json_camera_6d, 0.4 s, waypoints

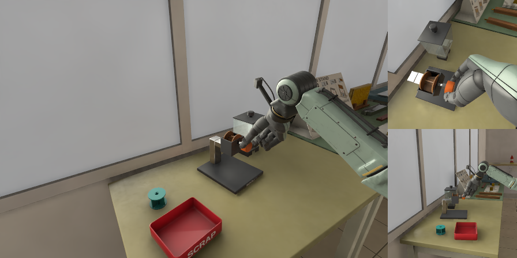R 187 55 698, -60 65 46, 70 14 70, 18, tips 20 30 149, 20 79 150, 8 54 76, -14 51 68. Base. Camera 1260, -5 -91 -41
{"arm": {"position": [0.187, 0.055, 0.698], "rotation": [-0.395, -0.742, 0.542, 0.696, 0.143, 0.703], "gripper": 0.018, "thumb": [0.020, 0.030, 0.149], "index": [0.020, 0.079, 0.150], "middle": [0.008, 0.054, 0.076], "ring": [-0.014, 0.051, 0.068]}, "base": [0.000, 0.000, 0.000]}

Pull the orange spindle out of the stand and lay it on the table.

{"arm": {"position": [0.188, 0.054, 0.696], "rotation": [-0.394, -0.742, 0.542, 0.697, 0.143, 0.703], "gripper": 0.003, "thumb": [0.022, 0.057, 0.140], "index": [0.025, 0.051, 0.140], "middle": [0.008, 0.053, 0.076], "ring": [-0.014, 0.051, 0.067]}, "base": [0.000, 0.000, 0.000]}
